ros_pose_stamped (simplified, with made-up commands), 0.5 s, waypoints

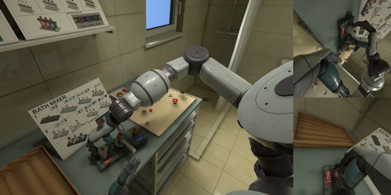R 718 188 876, -1 1 -100, 67 74 0, 42, tips 22 25 153, 34 87 155, 9 88 154. L 503 179 972, 7 -85 52, -45 44 78, 119, tips 21 14 152, 30 -130 154, 6 -130 154. Base. Camera 236 388 1504, 56 -61 -56, -75 -67 -1
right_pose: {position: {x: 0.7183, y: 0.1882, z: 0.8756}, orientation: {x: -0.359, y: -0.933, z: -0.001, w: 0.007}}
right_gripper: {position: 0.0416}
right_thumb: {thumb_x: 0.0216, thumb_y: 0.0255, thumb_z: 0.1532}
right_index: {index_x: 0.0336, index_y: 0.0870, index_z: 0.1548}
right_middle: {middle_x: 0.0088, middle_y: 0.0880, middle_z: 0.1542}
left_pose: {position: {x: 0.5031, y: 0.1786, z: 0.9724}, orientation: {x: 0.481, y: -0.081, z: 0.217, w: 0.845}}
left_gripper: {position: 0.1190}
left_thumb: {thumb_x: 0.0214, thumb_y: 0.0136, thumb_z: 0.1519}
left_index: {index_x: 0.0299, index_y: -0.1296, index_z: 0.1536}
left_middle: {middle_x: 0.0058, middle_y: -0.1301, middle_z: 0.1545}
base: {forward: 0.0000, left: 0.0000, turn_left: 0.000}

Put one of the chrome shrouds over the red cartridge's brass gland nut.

right_pose: {position: {x: 0.7187, y: 0.1884, z: 0.8782}, orientation: {x: -0.359, y: -0.933, z: -0.001, w: 0.007}}
right_gripper: {position: 0.0437}
right_thumb: {thumb_x: 0.0217, thumb_y: 0.0243, thumb_z: 0.1532}
right_index: {index_x: 0.0337, index_y: 0.0880, index_z: 0.1549}
right_middle: {middle_x: 0.0088, middle_y: 0.0891, middle_z: 0.1542}
left_pose: {position: {x: 0.5030, y: 0.1783, z: 0.9721}, orientation: {x: 0.481, y: -0.081, z: 0.217, w: 0.845}}
left_thumb: {thumb_x: 0.0214, thumb_y: 0.0135, thumb_z: 0.1519}
base: {forward: -0.0001, left: -0.0001, turn_left: 0.000}
